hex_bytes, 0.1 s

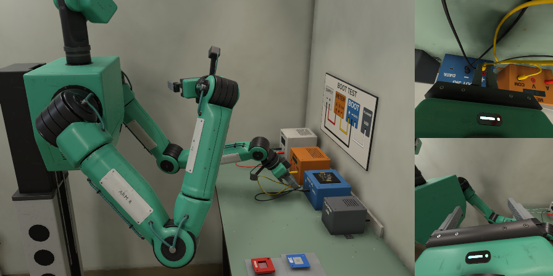R -51 211 1038, -37 7 93, 93 1 37, 110. L 323 660 1261, 67 74 4, -5 -1 100, 10. Base. Camera 1530, -1 34 94, 100 2 0

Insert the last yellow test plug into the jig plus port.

8008008008008008000007E780F803800800800FFE800800800
